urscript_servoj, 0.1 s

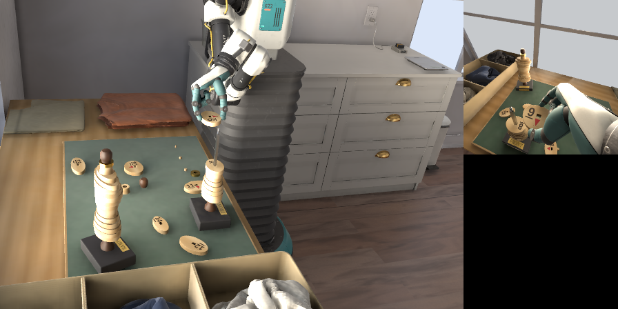R joints 30 1 107 -37 -103 81, 519 -343 297, 50 0 -87, -1 -100 0, 34, tips 15 9 125, 14 71 125, 6 45 63, -10 42 56, -22 42 51. Torso joints 382. Base. Camera 1643 -705 822, -82 32 -47, 31 95 11
servoj([0.5222, 0.0227, 1.8601, -0.6414, -1.7905, 1.4170])
rq_move(164)
set_thumb([0.015, 0.009, 0.125])
set_index([0.014, 0.071, 0.125])
set_middle([0.006, 0.045, 0.063])
set_ring([-0.010, 0.042, 0.056])
set_little([-0.022, 0.042, 0.051])
set_torso([0.382])
set_base([0.000, 0.000, 0.0000])

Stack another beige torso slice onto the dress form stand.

servoj([0.6088, 0.0027, 1.7826, -0.6651, -1.7933, 1.4110])
rq_move(204)
set_thumb([0.016, 0.037, 0.121])
set_index([0.018, 0.045, 0.117])
set_ring([-0.010, 0.041, 0.057])
set_little([-0.021, 0.041, 0.051])
